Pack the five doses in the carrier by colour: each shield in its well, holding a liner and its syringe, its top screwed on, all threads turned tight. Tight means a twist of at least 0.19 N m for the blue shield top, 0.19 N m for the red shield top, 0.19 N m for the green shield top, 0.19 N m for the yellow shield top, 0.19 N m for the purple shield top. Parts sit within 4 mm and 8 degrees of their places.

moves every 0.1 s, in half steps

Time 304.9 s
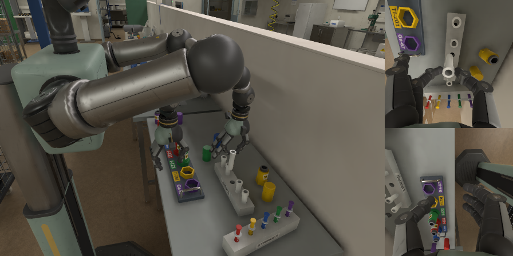C529 R485625413500600500404500471057t500462645i523536646m500537647r477536646e511524351 L542631439494600498596506526020t500519644i523419644m500482646r477414642e489538482

L440462573r500501500e474450595
L433474582e466454599
L429482584i500501500r500502501e462466598
L429486582r500504502
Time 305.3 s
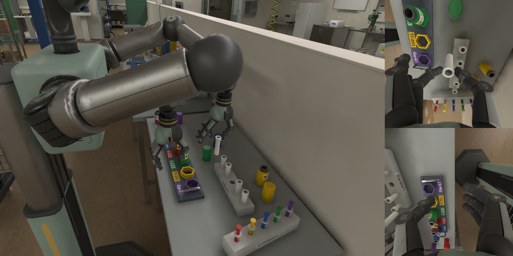C529 R485625413500600500404500471057t500462645i523536646m500537647r477536646e511524351 L528626457494600498596506526020t500519644i523420644m500482646r477416642e482528504

L429486582
L431486582i500502501
L429486582r500502501
L431486582
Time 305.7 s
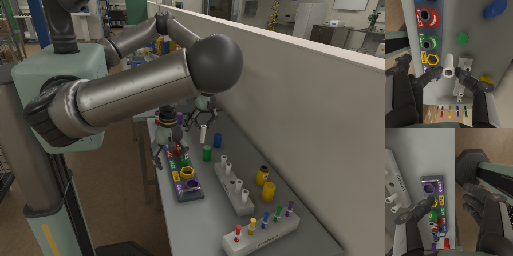C529 R485625413500600500404500471057t500462645i523536646m500537647r477536646e511525351 L514623475494600498596506526020t500519644i523422645m500482646r477419644e470525524

L431486582e434488572
L431486582
L430486580
L430486580500502502500
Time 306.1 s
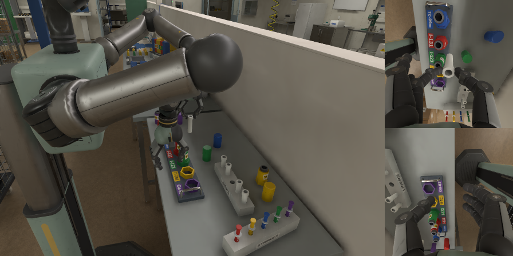C529 R485625413500600500404500471057t500462645i523536646m500537647r477536646e511525351 L499620493494600498596506526020t500519644i523422645m500482646r477420644e454524541

L432486580
L434486578
L436492574e419512543
L451512556
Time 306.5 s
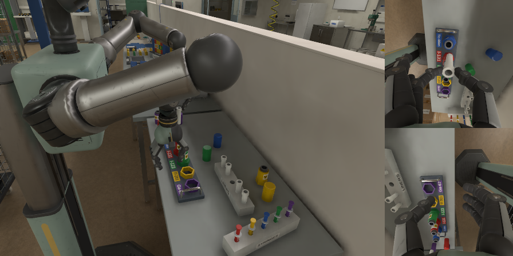C529 R485625413500600500404500471057t500462645i523536646m500537647r477536646e511525351 L486618510494600498597506525020t500519644i523422645m500482646r477420644e434527553

L467530537502500500500
L484542519
L493544507
L498530498
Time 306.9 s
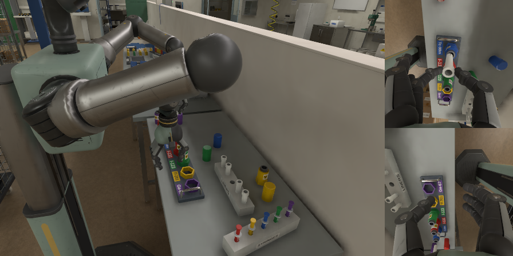C529 R485625413500600500404500471057t500462645i523536646m500537647r477536646e511525351 L482627514494600498597506525020t500519644i523422645m500482646r477420644e430532557

L498514496
hold
hold
hold
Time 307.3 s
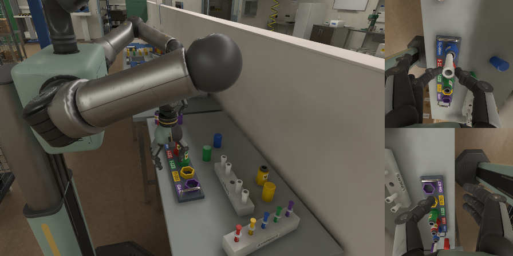C529 R485624413500600500404500471057t500462645i523536646m500537647r477536646e511525351 L482628514494600499597506525020t500519644i523422645m500482646r477420644e430533557

hold
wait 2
L500498496
L499498494
L499498494
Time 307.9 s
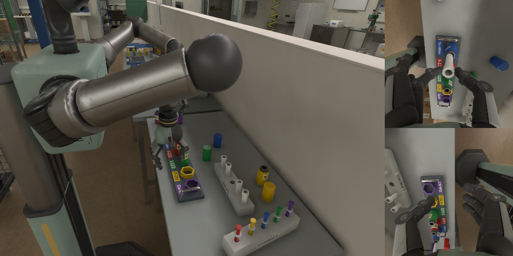C529 R485625413500600500404500471057t500462645i523536646m500537647r477536646e511525351 L483628514494600499597506525020t500519644i523422645m500482646r477420644e431533556

hold
hold
hold
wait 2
L498502498498500498500
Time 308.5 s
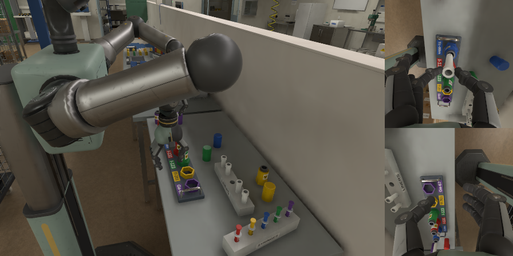C529 R485625413500600500404500471057t500462645i523536646m500537647r477536646e511525351 L483629514494600498597506525020t500519644i523422645m500482646r477420644e431533556

L498506502496500494500
L496510502494500495500
L496512502496500494500
L498512500
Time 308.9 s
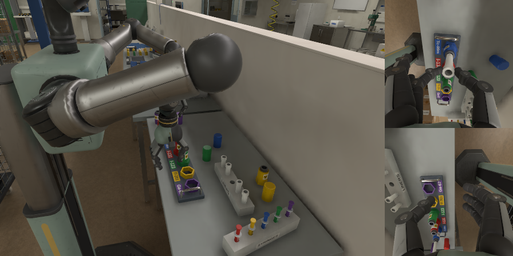C529 R485624413500600500404500471057t500462645i523536646m500537647r477536646e511525351 L483631515498600495597503525020t500519644i523422645m500482646r477420644e427536559

L498512498
L500510496500500500500
L498508496
hold
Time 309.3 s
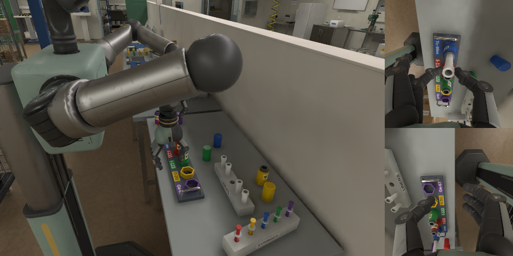C529 R485625413500600500404500471057t500462645i523536646m500537647r477536646e511525351 L483634514498600495597503525020t500519644i523422645m500482646r477420644e427537559

hold
L498498498
hold
L500500498
L500510498
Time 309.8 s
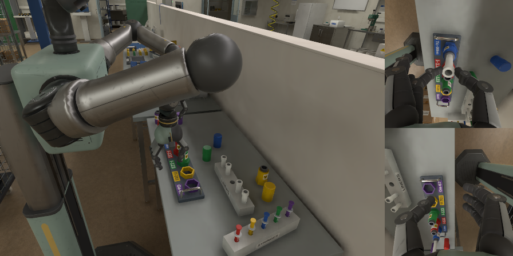C529 R485625413500600500404500471057t500462645i523536646m500537647r477536646e511525351 L483634514498600494597503525020t500519644i523422645m500482646r477420644e427537559

L498522498
L498538498
L500548498
L500550500
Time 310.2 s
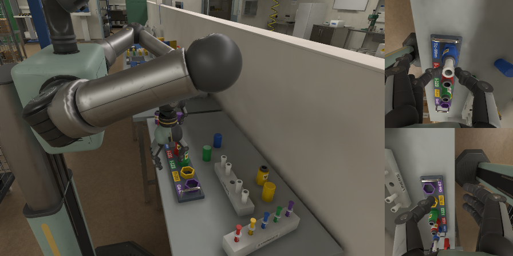C529 R485625413500600500404500471057t500462645i523536646m500537647r477536646e511525351 L483643514498600494597504525020t500519644i523422645m500482646r477420644e430541559

L498544498e510530503
L498534498e510528501
L498524498e506520501
Le502510502
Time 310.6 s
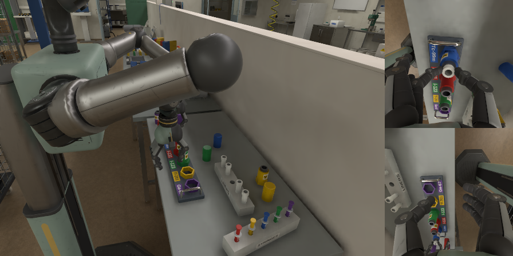C529 R485625413500600500404500471057t500462645i523536646m500537647r477536646e511525351 L483650514498600494597503525020t500519644i523422645m500482646r477420644e431546559

hold
L498500498
hold
Lt500492497m500512496r500501500
L498500498t500497499m500504499
Lt500501500m500499500r500499500
Lr500499500
hold
